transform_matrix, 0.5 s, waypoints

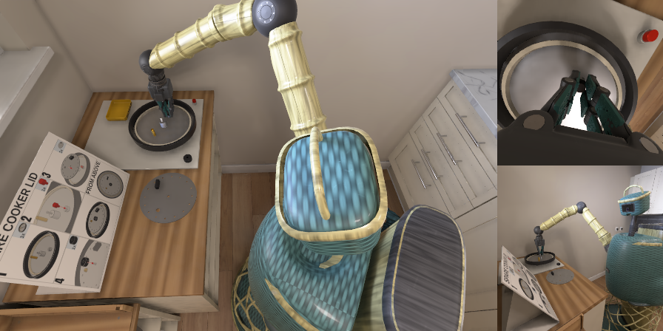R 783 -332 879, 0 0 -100, -87 -49 0, 13. Base. Camera 117 228 1672, 24 -49 -84, -89 -46 1
matrix: 0.485 -0.874 0.000 0.783 -0.874 -0.485 -0.003 -0.332 0.002 0.001 -1.000 0.879; gripper: 0.013
base: 0.000 0.000 0.000

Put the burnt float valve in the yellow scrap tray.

matrix: 0.487 -0.873 -0.003 0.806 -0.873 -0.487 0.001 -0.326 -0.002 0.002 -1.000 0.927; gripper: 0.000
